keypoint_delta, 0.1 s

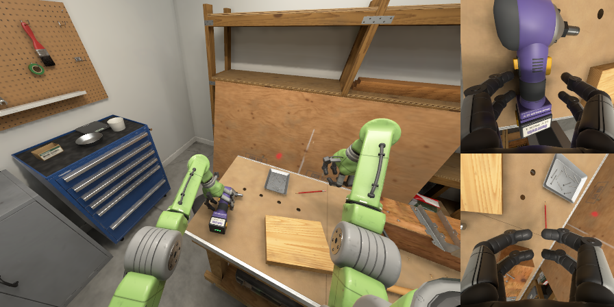R 404 467 434, -1 97 26, -4 -26 97, 12, tips 18 -14 131, 18 14 131, -18 14 131, -18 -13 130. L -35 647 427, 35 93 -8, 91 -36 -19, 76, tips 18 46 146, 18 -46 146, -18 -47 146, -18 46 146. Base. Camera 702, 0 62 78, 100 0 0

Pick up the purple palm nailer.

R500500500500501495499499504t500501500i500500499m500500499r500500500 L500504503497501502505499500t500500500i500500500m500499500r500500500 B500500500
